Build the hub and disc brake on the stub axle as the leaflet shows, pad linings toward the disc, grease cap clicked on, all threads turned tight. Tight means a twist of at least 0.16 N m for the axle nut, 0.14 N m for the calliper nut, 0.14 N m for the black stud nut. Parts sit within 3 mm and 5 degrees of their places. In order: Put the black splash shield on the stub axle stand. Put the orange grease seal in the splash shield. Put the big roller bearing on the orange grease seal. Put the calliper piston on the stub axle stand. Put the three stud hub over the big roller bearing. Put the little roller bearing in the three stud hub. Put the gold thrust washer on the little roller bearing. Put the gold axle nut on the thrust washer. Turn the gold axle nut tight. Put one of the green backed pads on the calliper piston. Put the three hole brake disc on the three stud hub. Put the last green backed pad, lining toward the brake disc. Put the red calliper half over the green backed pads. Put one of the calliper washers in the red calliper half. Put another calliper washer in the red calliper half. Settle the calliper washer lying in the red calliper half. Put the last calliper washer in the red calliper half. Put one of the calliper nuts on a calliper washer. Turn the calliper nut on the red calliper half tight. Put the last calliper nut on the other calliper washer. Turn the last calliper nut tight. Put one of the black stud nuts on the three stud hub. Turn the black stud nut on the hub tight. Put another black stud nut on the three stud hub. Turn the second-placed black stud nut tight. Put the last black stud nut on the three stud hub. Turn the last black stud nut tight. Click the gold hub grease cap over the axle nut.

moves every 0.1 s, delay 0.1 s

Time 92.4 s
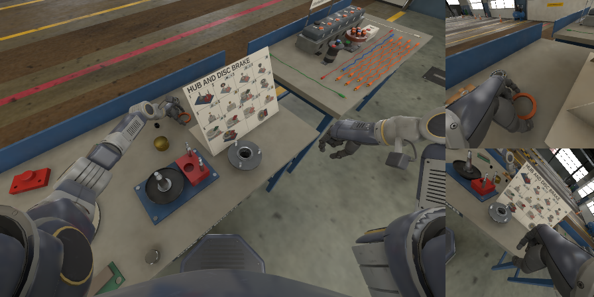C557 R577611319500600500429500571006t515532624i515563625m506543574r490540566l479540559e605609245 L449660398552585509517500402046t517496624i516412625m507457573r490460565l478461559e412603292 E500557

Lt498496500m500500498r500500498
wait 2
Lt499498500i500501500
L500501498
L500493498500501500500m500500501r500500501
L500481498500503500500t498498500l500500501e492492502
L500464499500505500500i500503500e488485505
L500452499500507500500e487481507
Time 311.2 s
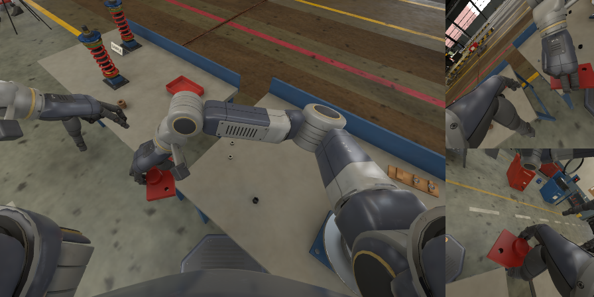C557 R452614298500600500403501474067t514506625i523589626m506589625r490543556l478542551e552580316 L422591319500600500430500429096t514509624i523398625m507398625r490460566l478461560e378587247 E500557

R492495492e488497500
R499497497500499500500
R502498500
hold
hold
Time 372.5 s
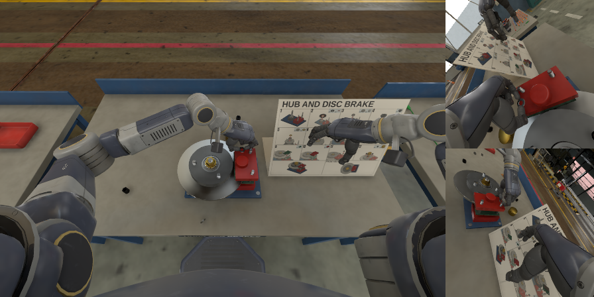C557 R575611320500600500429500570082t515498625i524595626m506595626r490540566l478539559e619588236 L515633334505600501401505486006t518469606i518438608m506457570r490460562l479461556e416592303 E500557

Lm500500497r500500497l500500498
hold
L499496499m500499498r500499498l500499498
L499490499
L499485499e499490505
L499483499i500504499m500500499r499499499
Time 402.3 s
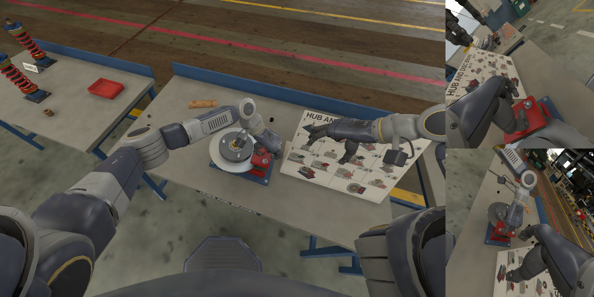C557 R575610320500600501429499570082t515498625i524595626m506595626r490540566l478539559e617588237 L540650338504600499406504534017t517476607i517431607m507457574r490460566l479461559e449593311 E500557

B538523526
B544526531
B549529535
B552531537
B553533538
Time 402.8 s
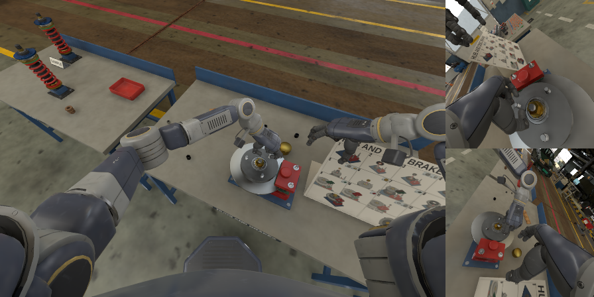C557 R575611320500600500429500570082t515498625i524595626m506595626r490540566l478539559e618588236 L540650337505600498406505534017t517476607i517431607m507457574r490460566l479461559e449593310 E500557

B553533538
B552532538
B550530536
B545528533
B539524528
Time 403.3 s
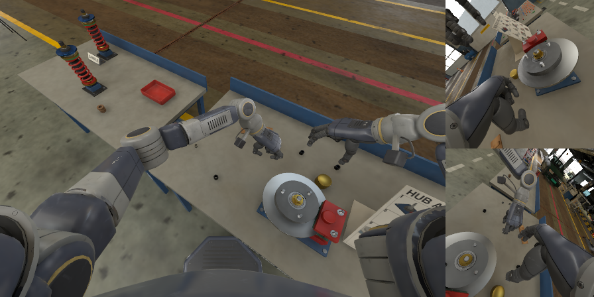C557 R575611319500600500429500570082t515498625i524595626m506595626r490540566l478539559e619588235 L541650336505600498406505534017t517476607i517431607m507457574r490460566l479461559e450593309 E500557

B533519523
B525514518
B516510512
B507505506
hold
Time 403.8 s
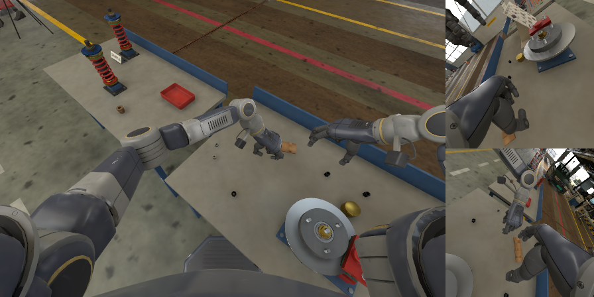C557 R576611318500600500429500570082t515498625i524595626m506595626r490540566l478539559e619588233 L541650336505600498406505534017t517476607i517431607m507457574r490460566l479461559e450593308 E500557

hold
hold
hold
hold
hold
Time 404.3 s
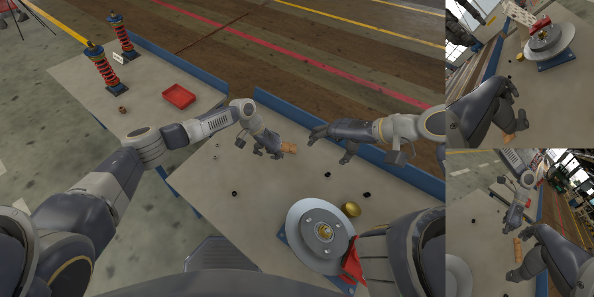C557 R575611320500600500429500570082t515498625i524595626m506595626r490540566l478539559e618588236 L540650337505600499406505534017t517476607i517431607m507457574r490460566l479461559e449593310 E500557

hold
hold
R499506503500502500500t500501500i500499500m500498500 L491496497500499500500
R498515511500505500500t500504500i500497500m500496500 L481493496500497500500
R496526521500509500500i500497500 L467490495500493500500
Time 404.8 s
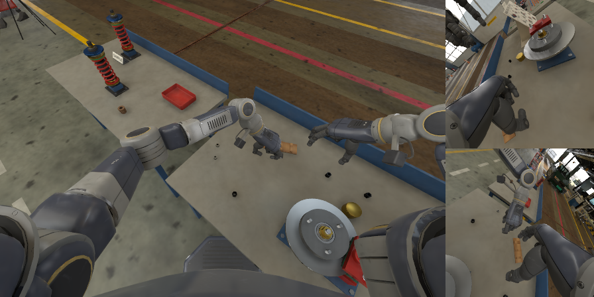C557 R575612320500600500429500571081t515498625i524595626m506595626r490540566l478539559e618589236 L539649337505600499406505534017t517476607i517431607m507457574r490460566l479461559e448593310 E500557

R495535529500513500500t500511501i500495501m500495500r500500499 L455486493500491500500e451506491
R495542534500518500500t500501500i500499500m500499500r500500501 L446482492500488500500e443504486
R496546537501522499500t500513500i500494500m500493499r500501499l501500499 L442481490499486501500e442504479
R496549539501524499500t500496499i500501499m500502500r500500501l501500500 L440481489499484501500e444504473
R496549539501525500500 L440480489499483501500
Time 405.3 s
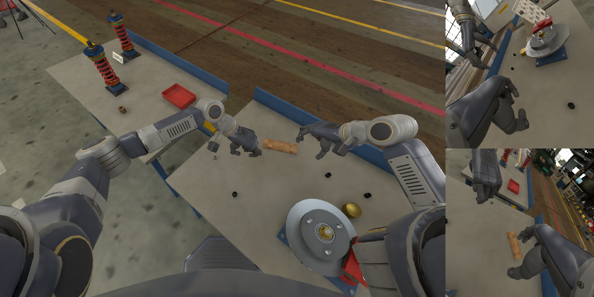C557 R574632336500600499452501588067t515507625i523590626m506589625r490540566l479539559e614598244 L516642333505600500401505515017t517476607i517431607m507457574r490460566l479461559e421597302 E500557

R496549539501526500500l500500501 L440480490499482502500
R496549540501526499500 L440480491499481502500e456500460
R497549540501525499500 L439481490499481502500e460498457
R497548539501524499500 L439481490499481501500e464497454
R497545536502521500500 L439481490499481501500e470496453
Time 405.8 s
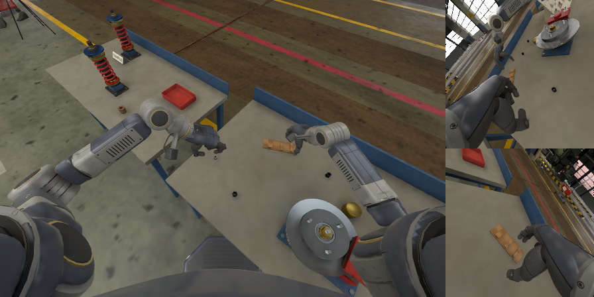C557 R572659358500600499496501600074t515502624i524591625m506592626r490540566l479539560e601611259 L484631328503600500402503481017t517476607i517431607m507457574r490460566l479461559e396598281 E500557

R497540531502517500500 L439480490499481502500e475495452
R498530523501511499500 L440480491499482502500e479493453
R499519515501507499500 L440480491499482501500e484492455
R501508508501504500500 L440480491499483501500e488492457
R501502502 L441481490500485502500e492491461
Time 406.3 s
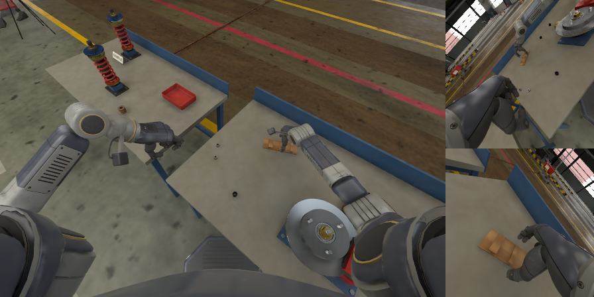C557 R571678373500600499522500597074t515502624i524591625m506592626r490540566l479539560e590614273 L451620323502600501415502448017t517476607i517431607m507457574r490460566l479461559e383596253 E500557

L446482491500487502500e494490467
L453484492499490501500e496490475
L464488494499493500500e498493484
L476492496500496501500e498495491
L489496498500498501500e499498497
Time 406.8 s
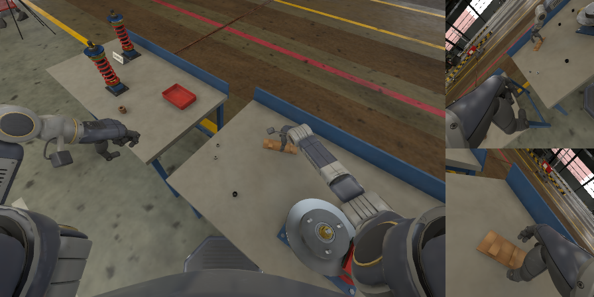C557 R571679374500600500524500597074t515502624i524591625m506592626r490540566l479539560e590614274 L424612319501600500428501430017t517476607i517431607m507457574r490460566l479461559e381592236 E500557

Le499498500
hold
hold
R500499499
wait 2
L502500499
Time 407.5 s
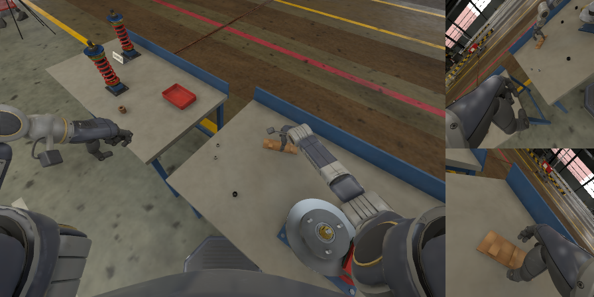C557 R571678374500600500524500597074t515502624i524591625m506592626r490540566l479539560e590614274 L421611319500600500430500429017t517476607i517431607m507457574r490460566l479461559e380591235 E500557

hold
hold
hold
R501507499
R502514499
R501516499
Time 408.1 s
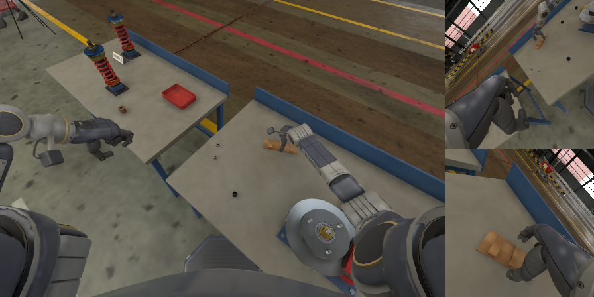C557 R571679374500600500524500597074t515502624i524591625m506592626r490540566l479539560e590614274 L422611319500600500429500429017t517476607i517431607m507457574r490460566l479461559e380591235 E500557

R501514499
R500509499
hold
hold
hold
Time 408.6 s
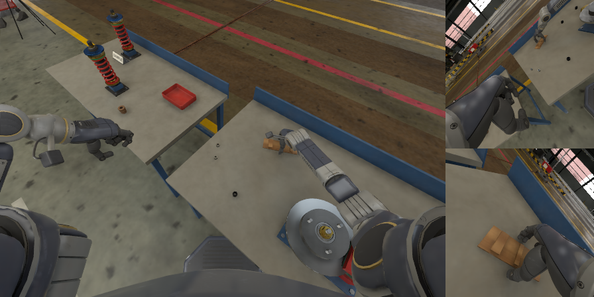C557 R572685374500600501523499597074t515502624i524591625m506591625r490540566l479539560e588615275 L422611319500600500429500429017t517476607i517431607m507457574r490460566l479461559e380591235 E500557

Rt500505500i500495500m501496500
Rt500506500m500495500
Rt500506500i500495500
Rt500506500i500495500m500495500
Rt500506500i500495500m500495500
Ri500495500m500495500
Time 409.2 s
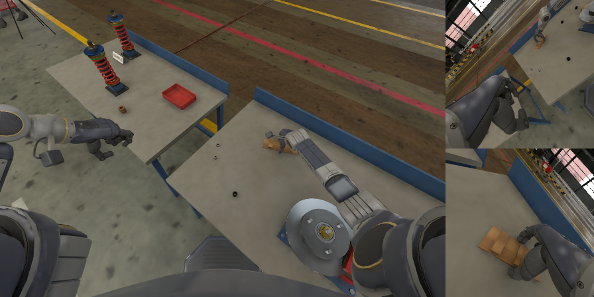C557 R571685374500600500523499597064t515507624i523585625m506587625r490540566l479539560e588615275 L422611319500600500429500429017t517476607i517431607m507457574r490460566l479461559e380591235 E500557

Rt500505500i500495500m500495500
Rt500505500i500495500m500495500
Rt501500500i501500500m500495500
Rt500502500i500499500m501500500
Rt501509500i500497500m500498500r500501499l500500499
Rt501516499i499493499m500495499r500500497l500500497
Rt501520498i499491499m500493499l501500497
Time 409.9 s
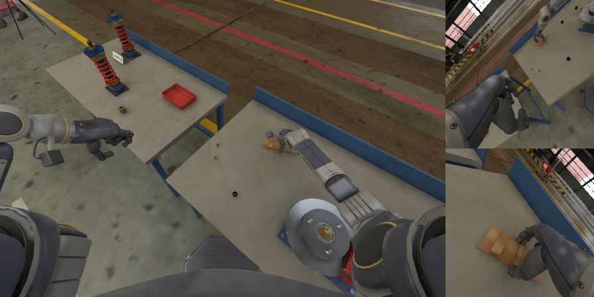C557 R571685375500600500523500597056t515509624i524581625m507581625r490540566l479539560e588615275 L422611319500600500429500429017t517476607i517431607m507457574r490460566l479461559e380591235 E500557

Rt501513499i499494500m500495499r500500497
Rt500506500i500497500m500497500r500500497l501500498
Rl500500498
Rr500501498l500501498
R501500498
R504494497500501500500
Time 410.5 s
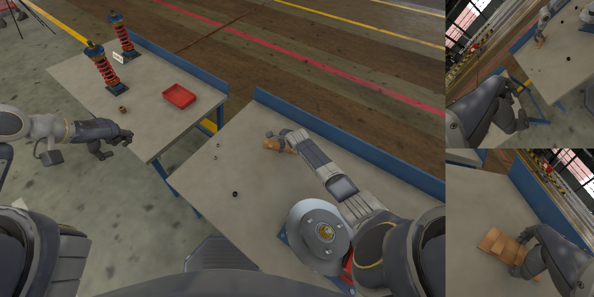C557 R571685374500600500524500597055t515511624i524581625m507581625r490540561l479540555e588615275 L422611319500600500429500429017t517476607i517431607m507457574r490460566l479461559e380591235 E500557

R510486494500502500500
R524483488500503500500t500508500i500495500m500496500l500500501e513498486
R539485482500503500500t500507499i500495499m500495499e517498478
R551491477500504500500t500507499i500495500m500495499l500499500e517499473
R554495475500504500500t500501500i500498500m500498500r500499506l500499504e514499472
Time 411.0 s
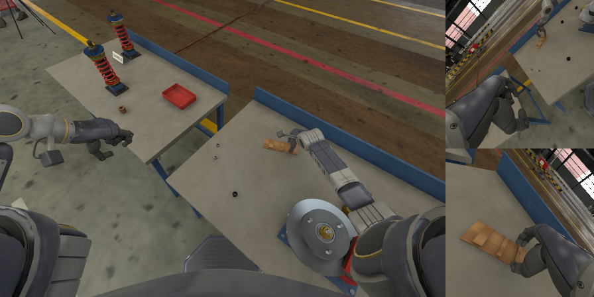C557 R584679369500600500528500596038t515521624i524574625m506575625r490541561l479540555e593615268 L422611319500600500429500429017t517476607i517431607m507457574r490460566l479461559e380591235 E500557

R536498483t500502501i500497501m500497501e509498483
Ri500496501m500497501
Rt500503500i500496500m500496500
Rt500505500i500494500m500495500
Rt500505500i500494500m500495500
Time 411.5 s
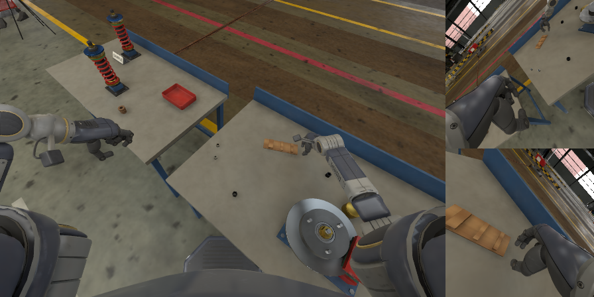C557 R596678363500600500531500595030t515524624i524569626m506570625r490540566l479539559e597614261 L422611319500600500429500429017t517476607i517431607m507457574r490460566l479461559e380591235 E500557

Rt500504500i500494500m500495500 L500499498
Rt500504500i500494500m500495500
Rt500504500i500494500m500495500
Rt500504500i500494500m500495500
Rt500505500i500494500m500495500
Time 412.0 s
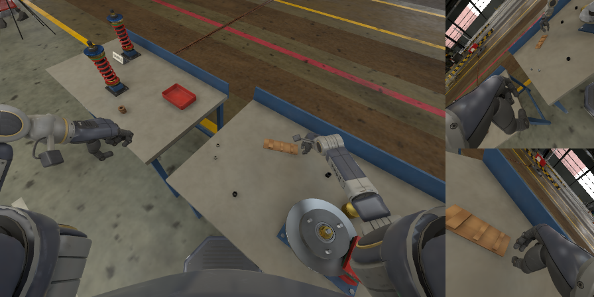C557 R596678363500600500531500595016t515531625i524560626m506563625r490540566l479539559e597614261 L421611319500600500429500429017t517476607i517431607m507457574r490460566l479461559e380591235 E500557

Rt500505500i500493500m500495500
Rt500505500i500494500m500495500
Rt500505500m500495500
R499495496500498500500t499505500m500495500
R497488491500496500500t499505500m500495500
